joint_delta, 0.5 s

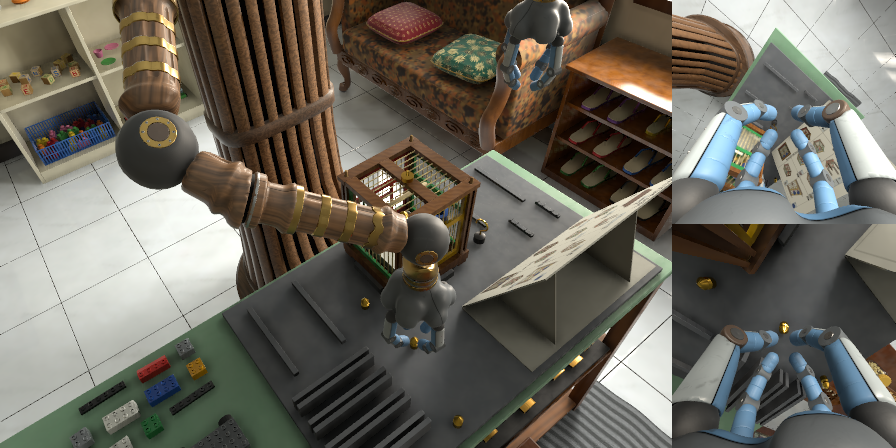R joints 34 67 -112 80 69 -66 60, 684 -149 84, 0 0 -100, 100 -8 0, 30, tips 0 -25 178, 25 0 179, 0 25 179, -25 0 179. L joints 84 72 -99 135 70 -96 -44, 459 363 340, 0 0 -100, 9 100 0, 36, tips 0 28 179, 28 0 179, 0 -28 179, -28 1 178. Torso joints 541. Base. Camera 1054 -528 973, -58 35 -73, 58 81 -7

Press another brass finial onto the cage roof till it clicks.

R479464487452480533495501t500500500i500500500m500500500r499500499 L500500501500501500500499i500499499m501500499r499500500 B500500500
